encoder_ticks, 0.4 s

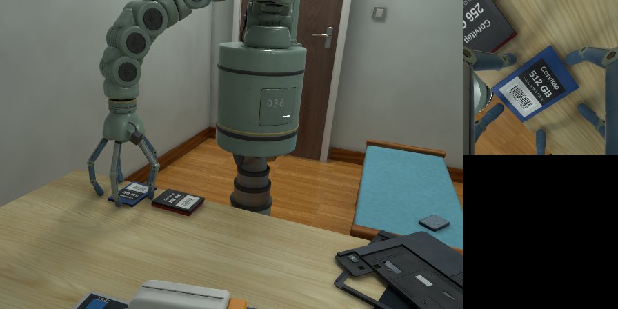R joints 24 29 27 8 -4 20 60, 292 -491 11, 0 0 -100, -71 -70 0, 113, tips 0 -62 191, 59 -19 191, 36 50 191, -38 52 191, -59 -19 191. Torso joints 181. Camera 1104 -582 429, -85 38 -37, 39 92 4
2317,2374,2353,2138,2003,2278,2730,113,0,-62,191,59,-19,191,36,50,191,-38,52,191,-59,-19,191,181

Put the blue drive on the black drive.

2312,2375,2350,2139,2008,2276,2738,113,0,-63,191,59,-19,191,37,50,191,-37,51,191,-59,-19,191,181
